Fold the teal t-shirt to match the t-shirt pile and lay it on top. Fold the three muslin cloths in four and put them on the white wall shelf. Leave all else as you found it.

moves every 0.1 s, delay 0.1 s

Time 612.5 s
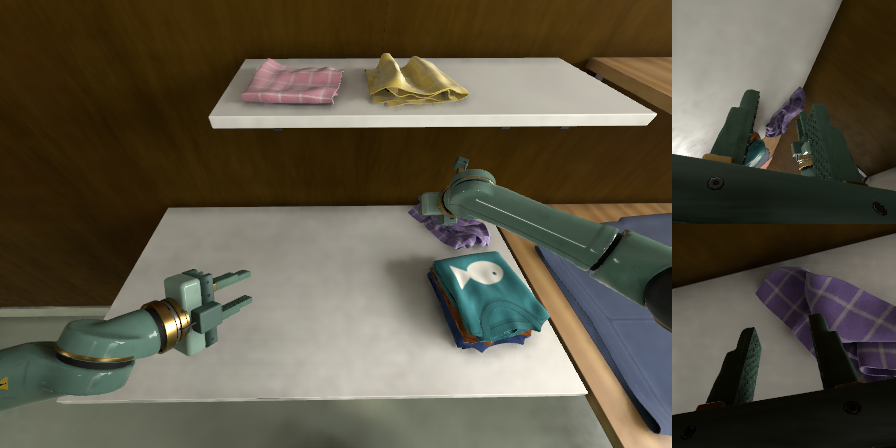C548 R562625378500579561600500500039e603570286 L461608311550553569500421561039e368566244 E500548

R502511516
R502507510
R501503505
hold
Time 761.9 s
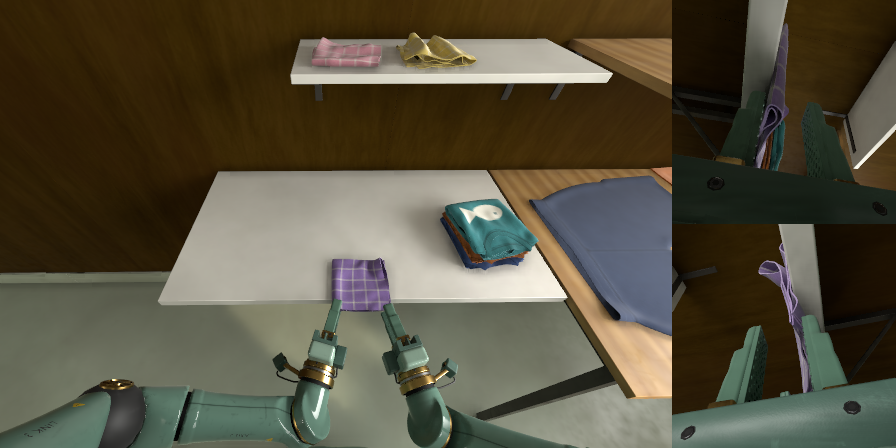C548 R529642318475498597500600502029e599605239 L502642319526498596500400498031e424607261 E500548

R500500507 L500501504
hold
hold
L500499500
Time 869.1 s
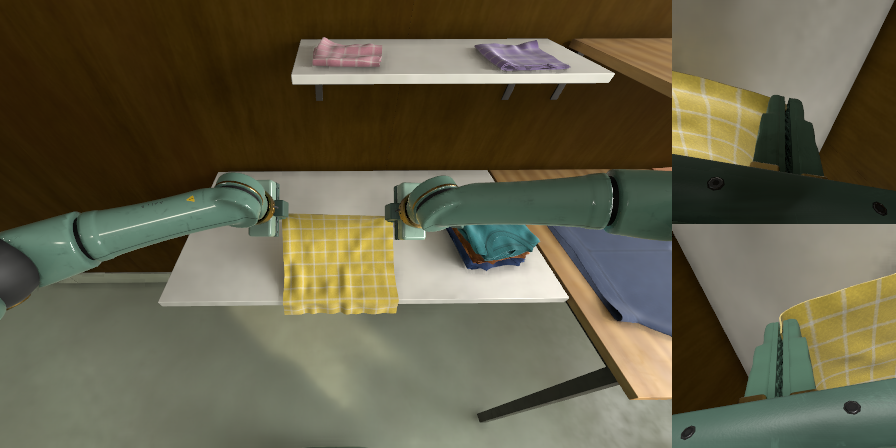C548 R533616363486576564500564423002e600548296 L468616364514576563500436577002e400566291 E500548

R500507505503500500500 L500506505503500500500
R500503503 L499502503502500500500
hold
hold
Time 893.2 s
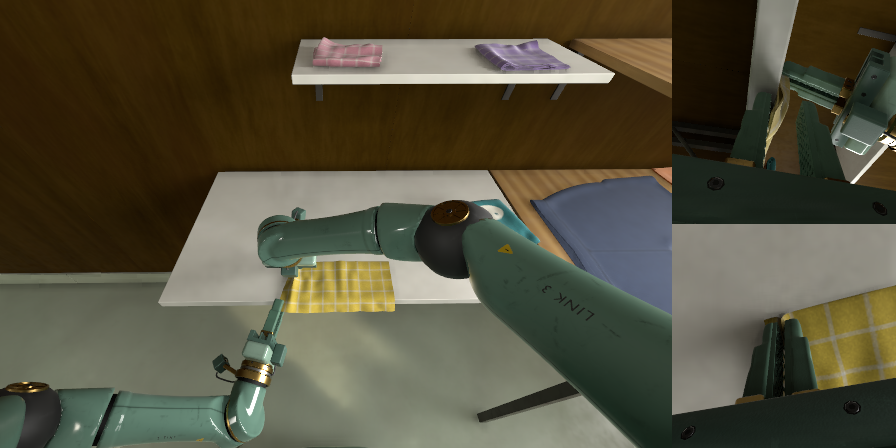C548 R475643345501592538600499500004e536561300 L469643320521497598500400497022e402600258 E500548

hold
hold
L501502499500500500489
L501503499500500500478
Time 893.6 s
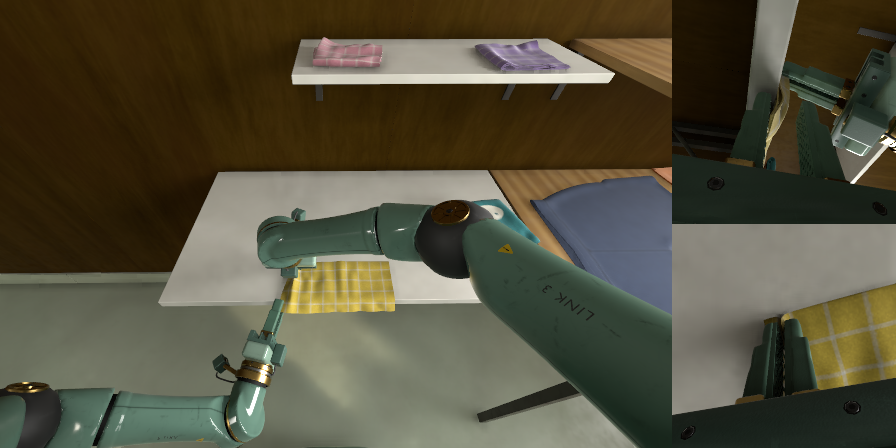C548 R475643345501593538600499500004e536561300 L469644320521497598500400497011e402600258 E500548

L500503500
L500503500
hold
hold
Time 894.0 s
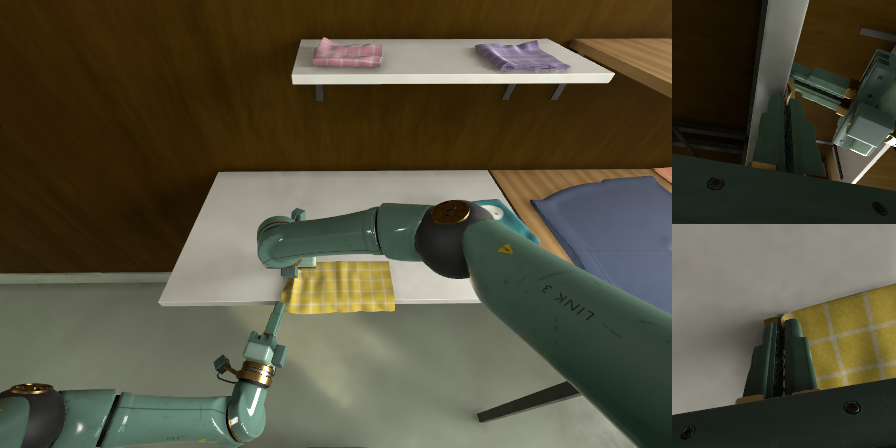C548 R475643345501593538600499500004e536561300 L469645320521497598500400496003e403600258 E500548

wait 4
L500498500501500503500
R501498500 L500496500501500507500
R502497500500500501500 L501493500502500512500
R503496499 L503491500502500515500
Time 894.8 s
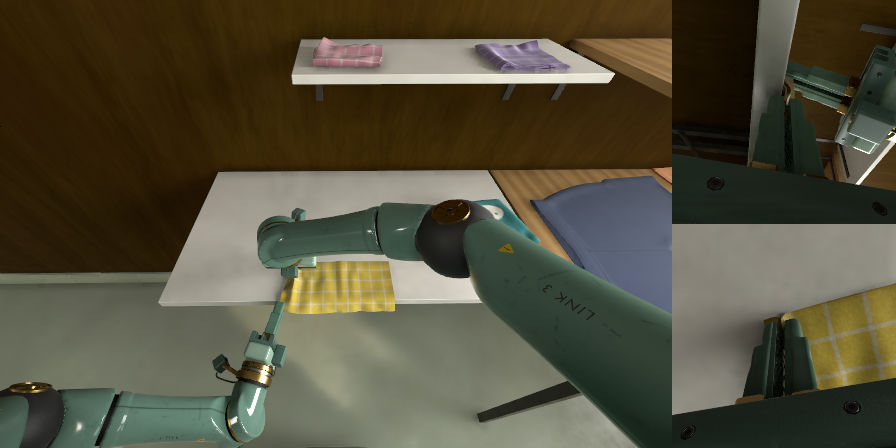C548 R476642345501592538600500499004e537560300 L469643320521497598509401495003e402599259 E500548

R503496499 L503490500502500516500
R502496499 L503490500503500516500
R502496500 L503490500503500517500
R503496500 L504491500503500517500e499495509
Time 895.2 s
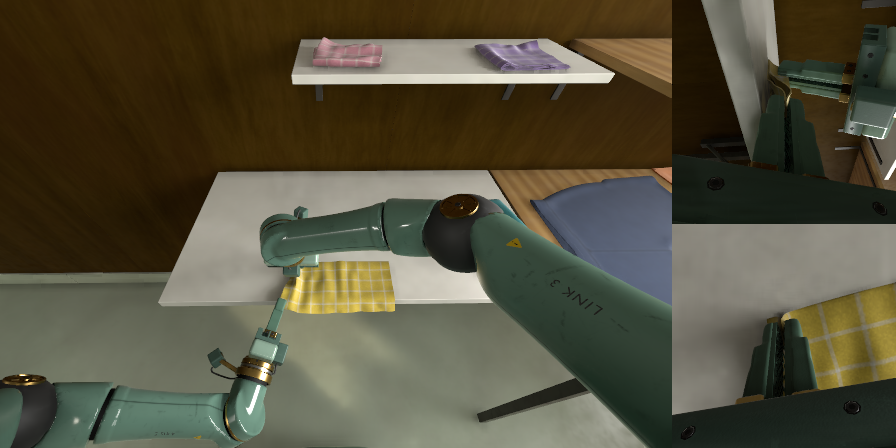C548 R477641345500593538600500500004e538559301 L470640320521499598533406492003e400598261 E500548

R504495500499500501500 L504490500503500516500e500494509
R504495500 L505490500503500516500e500496508
R503495500 L505490500503500516500e500497506
R503495499 L506491500503500516500e501498506
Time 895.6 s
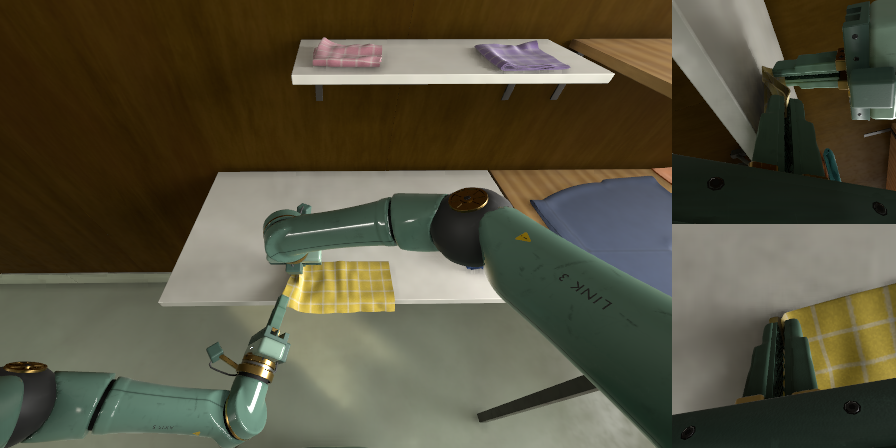C548 R478639345499593537600501500004e541557302 L472636320522500598554417488003e400596264 E500548

R504494500 L506491500504500516500e502497506
R505494500500500501500 L507490500504500516500e503497507
R504494500 L507490500504500516500e504497507
R504494500 L508490500504500516500e504498507
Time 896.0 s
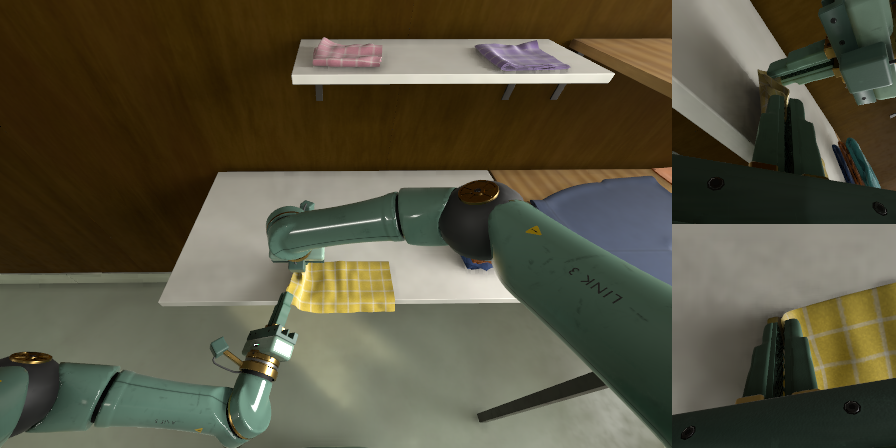C548 R480637345498593537600502500004e543556303 L475632320522500598572432484003e401594267 E500548

R505493500500500501500 L509490500504500516500e504498507
R506493500 L510489500503500516500e505498508
R507491500500500502500 L511488501503500516500e506498509
R508490500500500502500 L511488500504500516500e507498509
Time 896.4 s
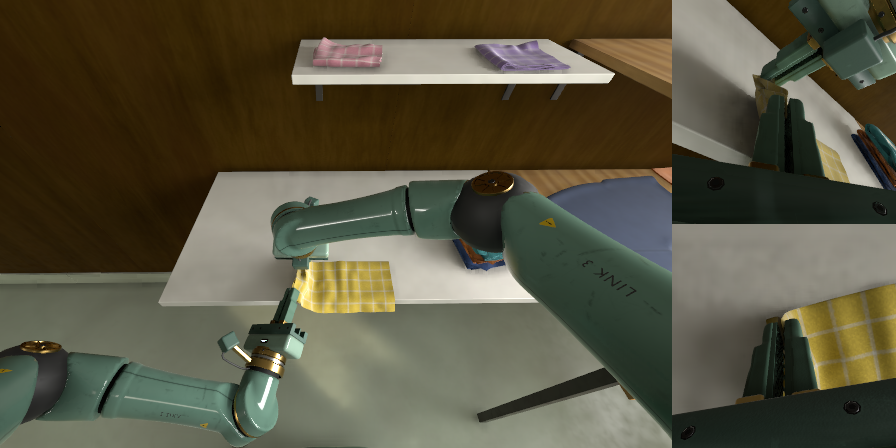C548 R482634345497593537600503500004e547553305 L479628320522501598585451481003e403594270 E500548

R509489500500500503500 L512487500504500516500
R510489501500500503500 L513486500504500516500
R510489501500500503500 L514487501504500516500
R510489500500500503500 L515487501503500516500
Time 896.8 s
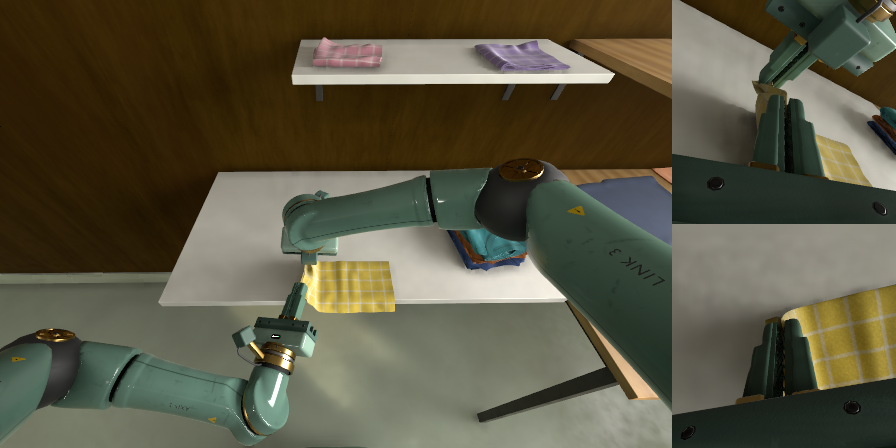C548 R486629346493592538600507500004e554550306 L484623321522500598594473479003e406593274 E500548

R511488500500500504500 L515488500503500514500
R511488500500500504500 L514488500503500511500
R511488500500500505500 L514488500503500510500
R512488500500500505500 L514488500502500510500
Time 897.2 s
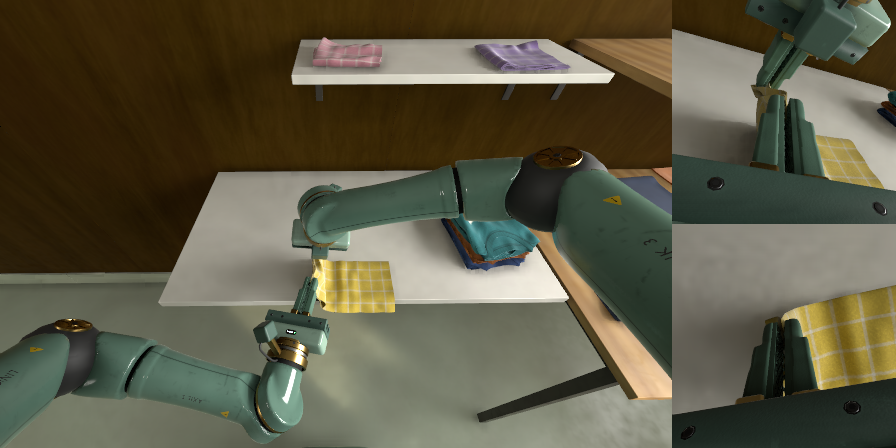C548 R491624346488592538599513500004e562547307 L490618321521500598597492479003e411593277 E500548

R513489500499500505500 L516490500502500510500
R513491500499500505500 L516491500502500510500e515500509
R513493500500500506500 L516493500502500510500e516500509
R513495500500500506500 L516495500502500511500e517500507
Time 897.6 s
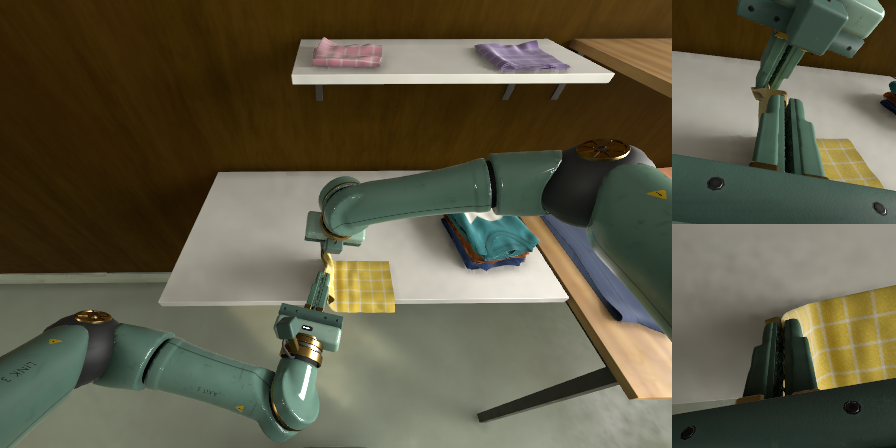C548 R496620346481591537598521500004e572545306 L496614321521500598597507479003e417593280 E500548

R513495500500500507500 L517497499502500511500e518501505
R513496499500500507500 L517497499503500510500
R511498499500500506500 L515498499502500508500
R509499500500500504500 L511499500501500506500
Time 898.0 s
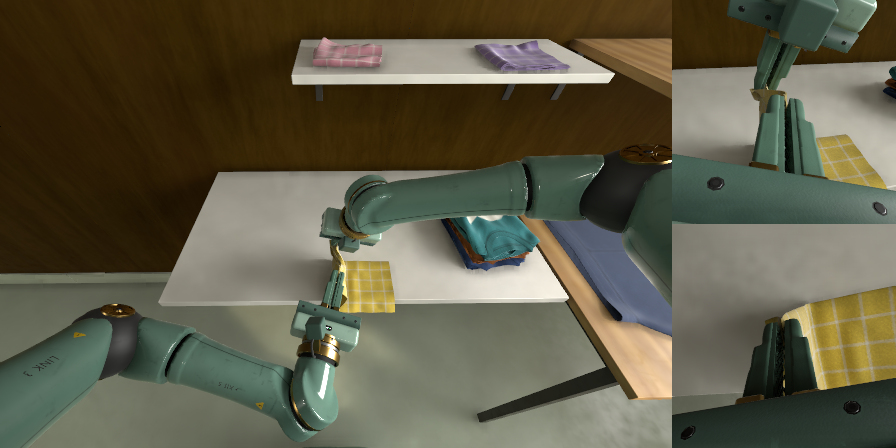C548 R501619346473589537595530500004e581546304 L503613321521500598596521479003e423593282 E500548

L506499500
hold
hold
L499500499500500501500
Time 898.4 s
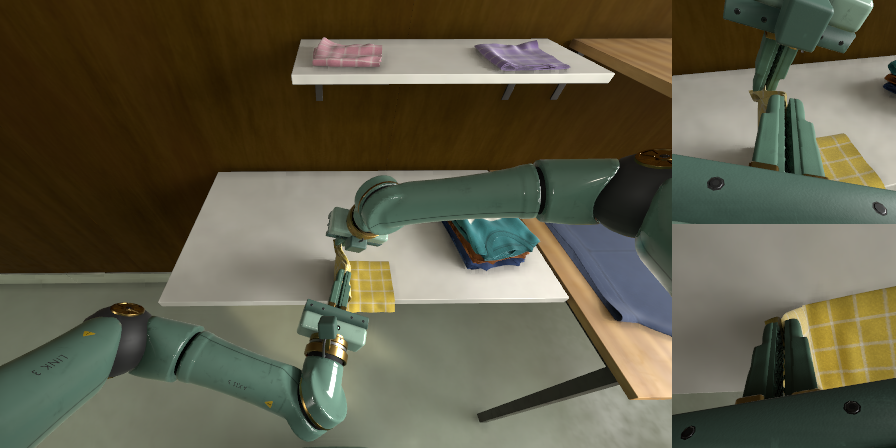C548 R502619346471588537595531500004e583547304 L505613321521501598595523479003e425593282 E500548

hold
hold
R502500499500500501500 L503500500501500502500
R505501499500500503500 L507501500502500505500
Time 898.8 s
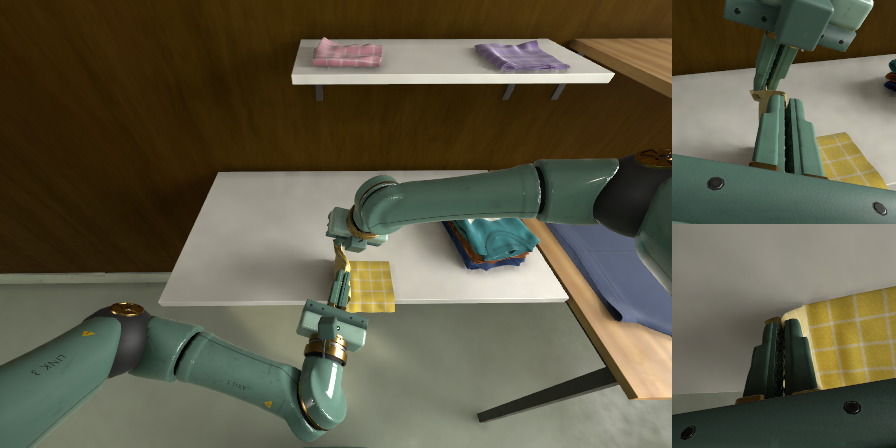C548 R503619346471588537595531500004e584547304 L505613321521501598595525479003e425594282 E500548

R509503500500500504500 L511503500503500509500
R512504500500500504500 L513505500503500511500
R512505499500500505500 L513505499502500512500
R511505500500500505500 L513505499502500512500
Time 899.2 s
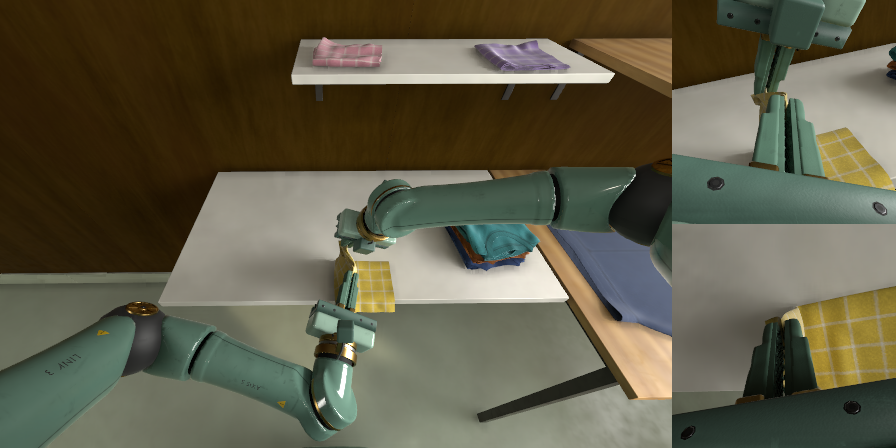C548 R507621346466586537593537500004e590549301 L510615321521500598590539481003e431594283 E500548

R511505500500500505500 L513506500503500512500
R510506500500500505500 L513507500503500512500
R510506500501500505500 L512507499503500512500
R510506500501500505500 L511507499503500512500
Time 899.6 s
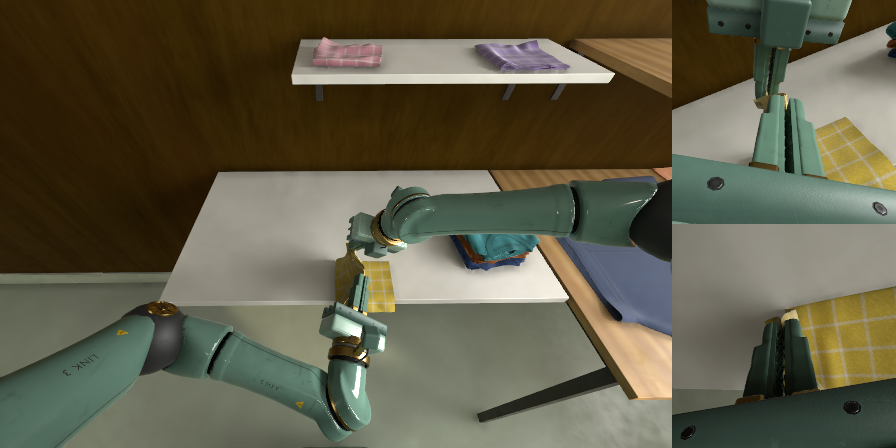C548 R511623346460584538590543500004e595552298 L515618321521499598582555483003e437594283 E500548

R510507500500500505500 L511508500502500513500
R509508500500500505500 L511510500502500513500e516497503
R509509500500500505500 L511510500502500512500
R508509499500500505500 L510510500503500512500
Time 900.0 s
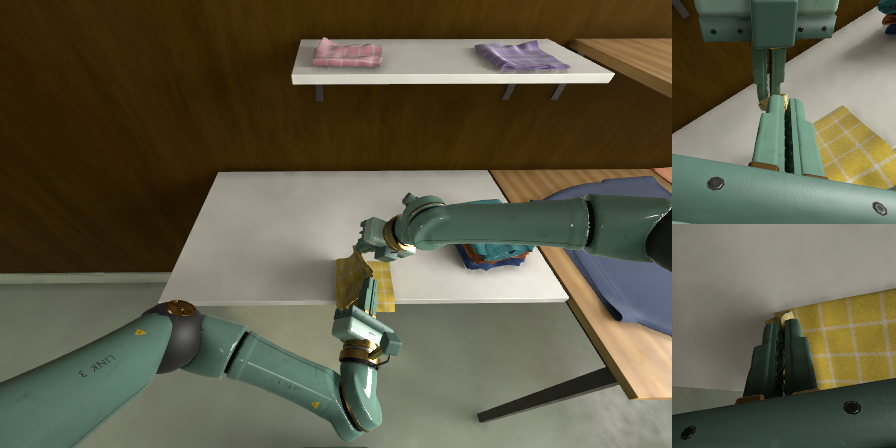C548 R515627346454580538587550500004e600555295 L520622321521499598570570486003e444594284 E500548

R508509500500500505500 L509511500502500513500
R508509500500500505500 L509512499502501513500
R508508500500500504500 L509511499502501512500
R507508499500500504500 L509511500502500511500
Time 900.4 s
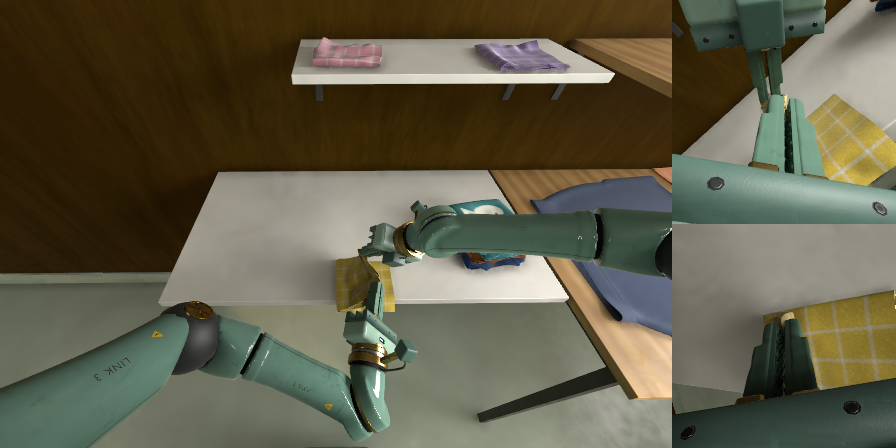C548 R518631347449577537583555500004e603558292 L524627321521499598557582488003e449594283 E500548

R506508500500500504500 L508511500502500511500
R506509500500500503500 L508511499502500511500
R506509500500500503500 L507511499502500511500
R505508500500500503500 L507511499502500510500
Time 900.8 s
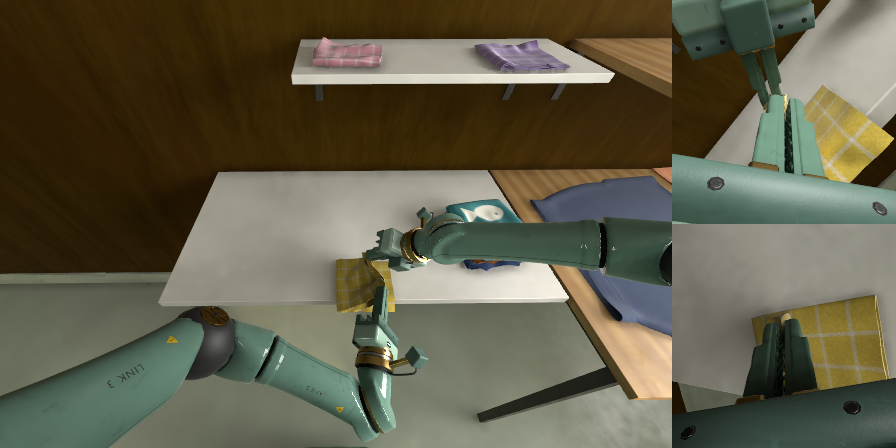C548 R521634347445575537581559500004e605559290 L527632321521500598543590491003e455594281 E500548

R505506500501500503500 L506511500502500510500
R504506500501500502500 L506510500502500510500
R503505500500500502500 L505508499502500510500
R503505499500500502500 L505508499502500509500e506504493
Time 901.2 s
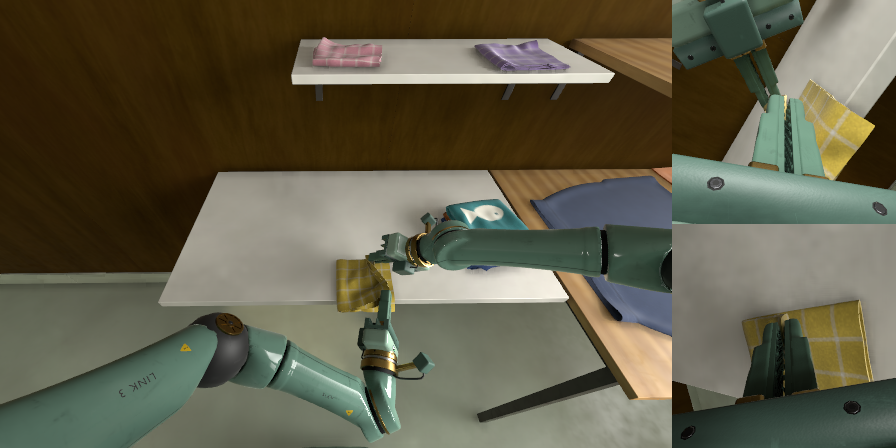C548 R523637347442573537578562500004e605561289 L529636321521499598530595494003e460595279 E500548

R503504500500500502500 L504507499501500508500e504505492
R503504500500500502500 L504506499501500507500e504504493
R501503500500500503500 L504506499501501507500e505503494
R501503499 L504506500502501508500e504503494
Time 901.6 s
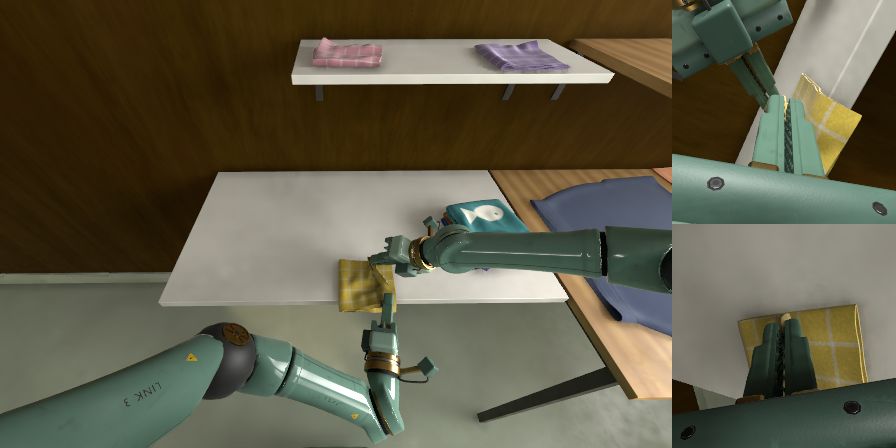C548 R524639347440571537576565500004e605561289 L531639321521500598519598496003e462597276 E500548

R501502500500501502500 L503504500501500507500e503503495
R501501500 L501503499501500504500e501503496
L501501499500500502500
L500500499
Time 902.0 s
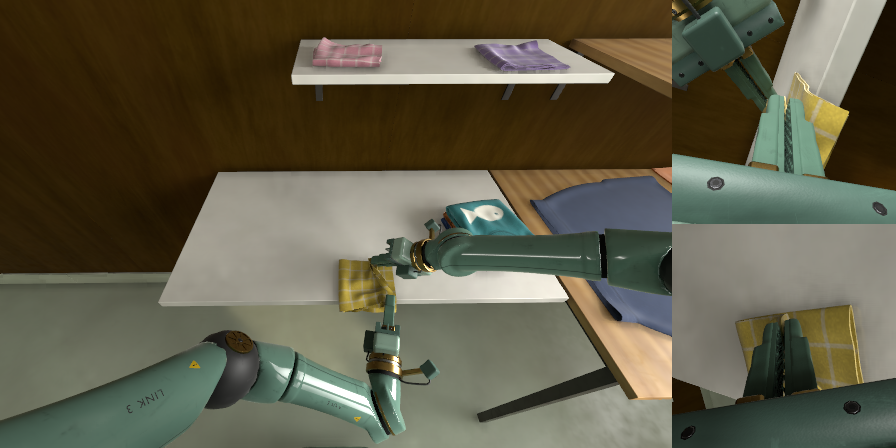C548 R524640347439570538575566500004e605561289 L532641321521500598512599498003e462598274 E500548

hold
hold
hold
R500499500500500500510
R500498500
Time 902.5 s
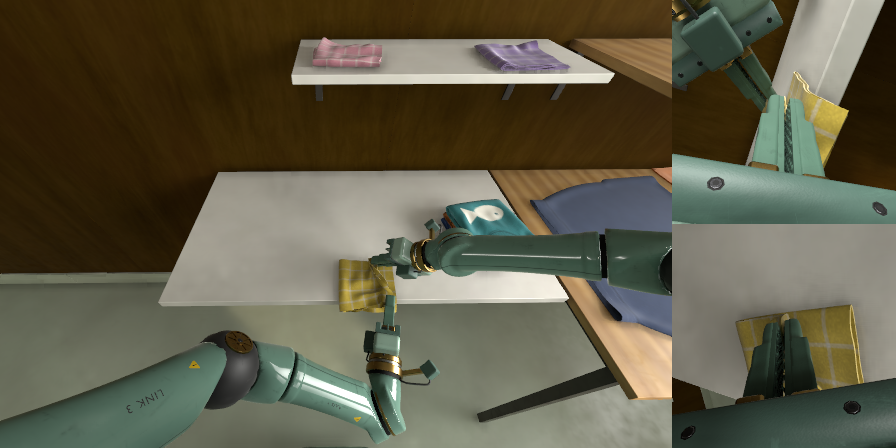C548 R524640347439570538575566500006e606561289 L532641321521500598512599497003e462598274 E500548

hold
R501499499
R505499499
R509498500500500500503
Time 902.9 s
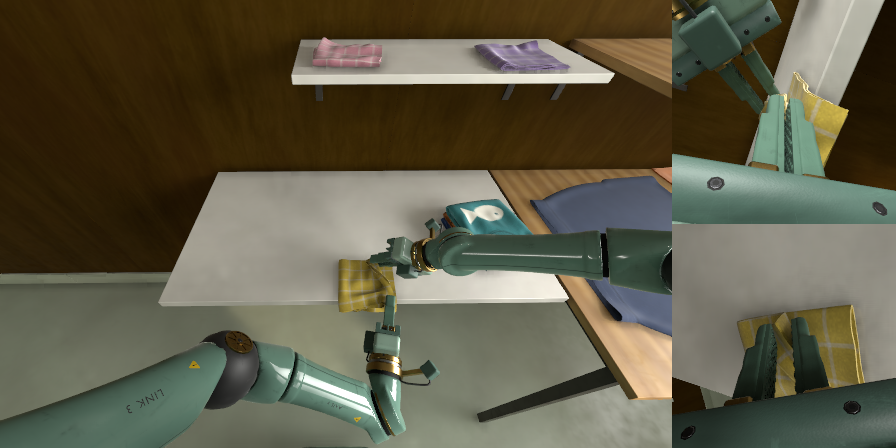C548 R525639347439570538575566500014e606560289 L532641321521500598512599497003e462598274 E500548

R511497500
R512497500
R512496499e506493498
R512495499e508495495
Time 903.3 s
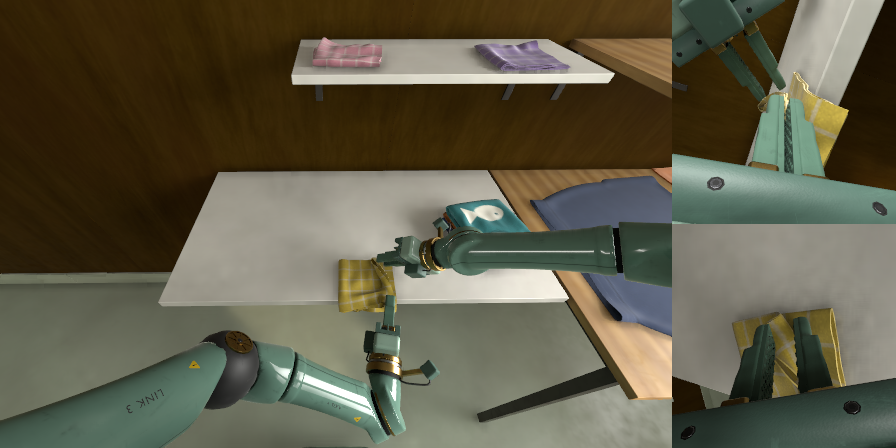C548 R530638347439570538575566500017e608556289 L532641321521500598512599497003e462598274 E500548

R511493498e509496494
R510492498e509497493
R509491498e509497493
R509489498500500500497e509495493
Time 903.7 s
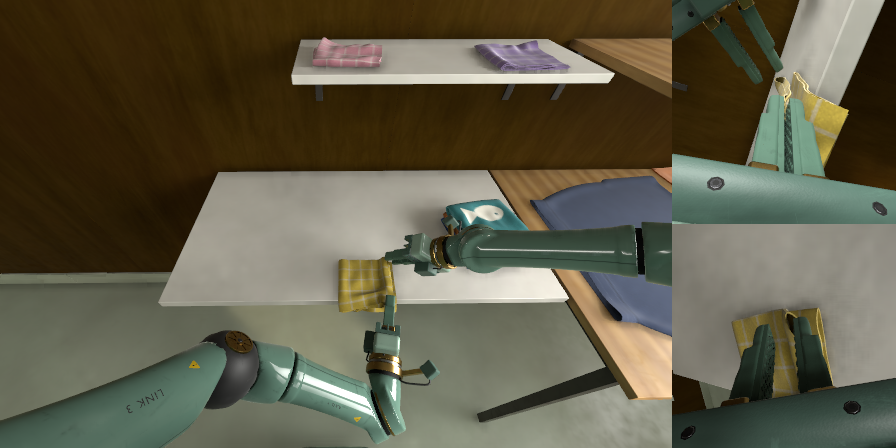C548 R534636346439570538575566500017e612555286 L532641321521500598512599497003e462598275 E500548

R508485499e509492494
R507484499e508491495
R503489499
hold
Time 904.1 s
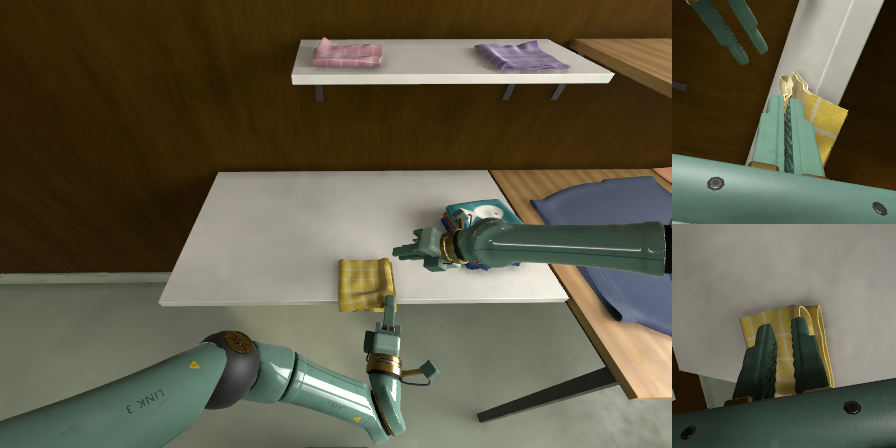C548 R537630346439570538575566500014e615552284 L532641321521500598512599497003e462598275 E500548

hold
R500500499
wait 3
R498500500499499498500
R496501500498499495496 L501500499
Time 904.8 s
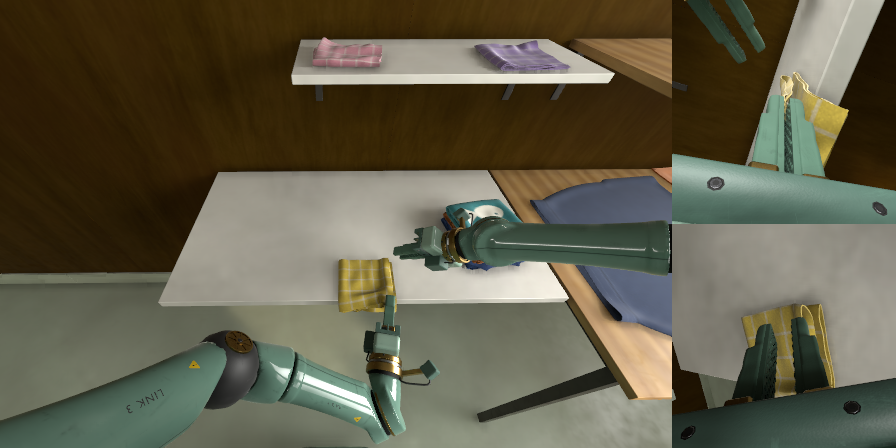C548 R537630346440571537576565500014e615552284 L532641321521500598512599497003e462598275 E500548

R494502500498499492500 L501500498e499503497
R493503500497498489500
R493503500496498488500 L500500498
R495504500496498488497 L500500498
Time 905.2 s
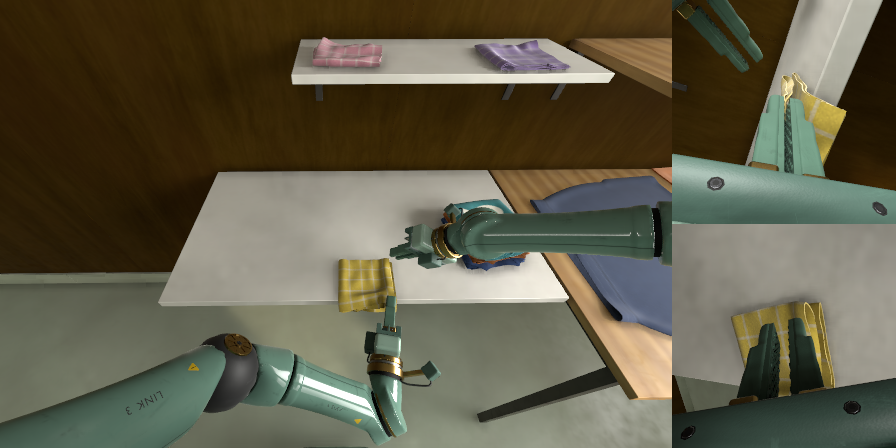C548 R534631346449580533584554499009e610548290 L532641321521500598512599497003e462598274 E500548

R496505500497498488500 L501500498
R496505500497498488495 L501500498
R496506500496498488500e479490515
R496506499496498488500 L500500499
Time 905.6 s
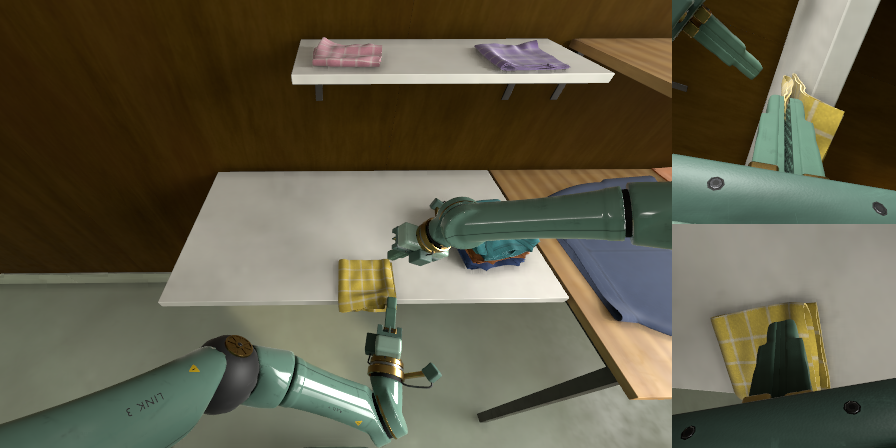C548 R533634346462589527592539499000e602545295 L533641320521500598512599497003e463599273 E500548

R497507500496498488500 L500500499
R498507500496499488500
R498506500497499490500 L500500499
R498505499498499493500e489503505 L500500499
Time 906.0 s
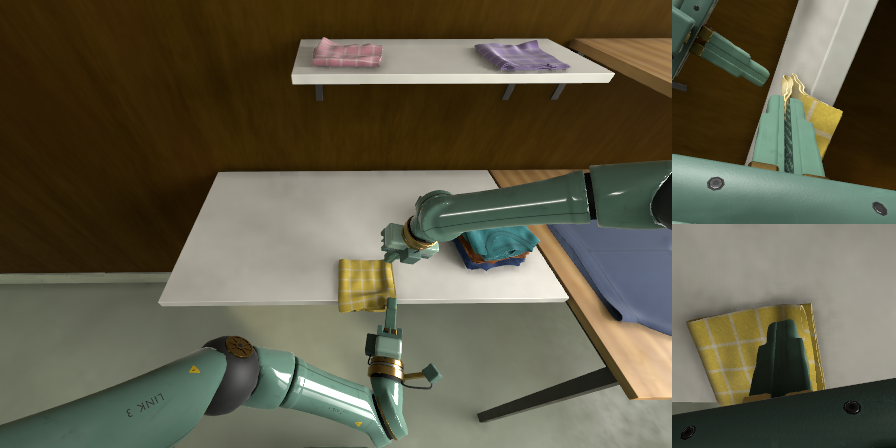C548 R532637346477595522597524500000e593543300 L533641320521500598512599497003e463599273 E500548

hold
hold
hold
hold
R500500500
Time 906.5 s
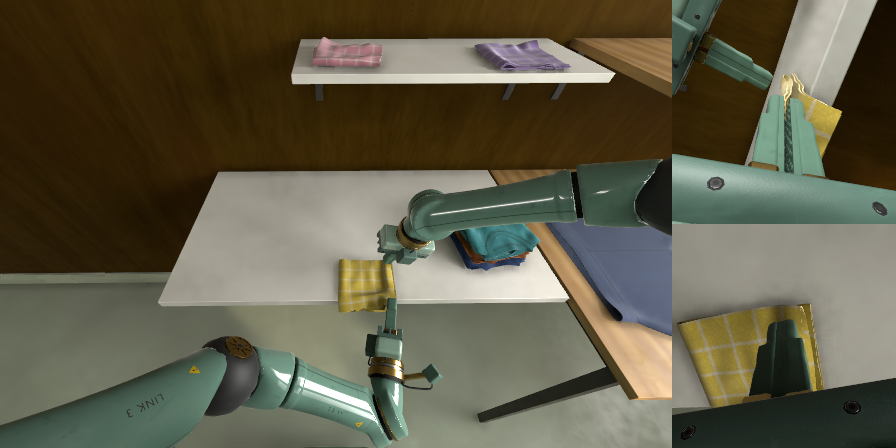C548 R531637346479596521598521500000e592544301 L533641320521500598512599497003e463599273 E500548

R500501500
R500503500
R500504499
R500504499
R500504500500500499500
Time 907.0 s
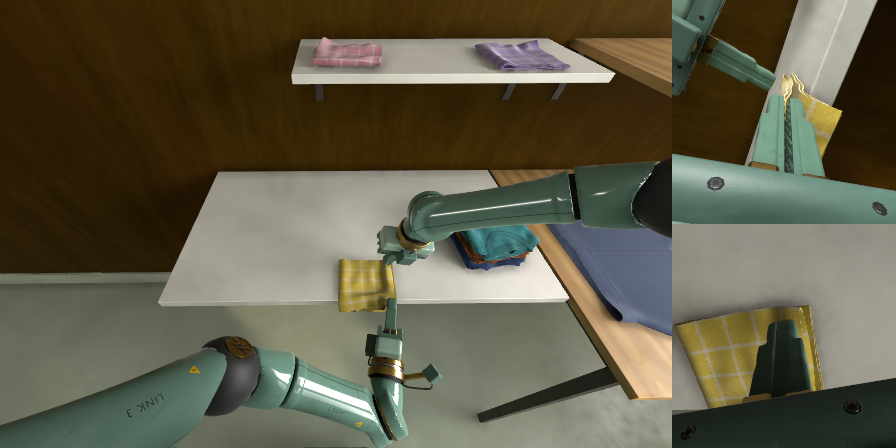C548 R532639346479596521598521500000e592545301 L533641320521500598512599497003e463599273 E500548

R500504500
R500504499
R500504499
R500504500
